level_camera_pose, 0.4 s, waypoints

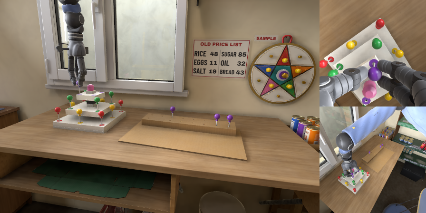R -367 141 925, -1 100 -1, -64 0 77, 14, tips 0 -19 176, 15 17 177, -15 19 178. Base. Camera 1196, 1 26 96, 100 -2 0
R408535481499600499436500577014t500500500i500500500m500500500 B500500500

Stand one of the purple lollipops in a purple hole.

R408535481498600501436498577021t500497500i500503500m500503500
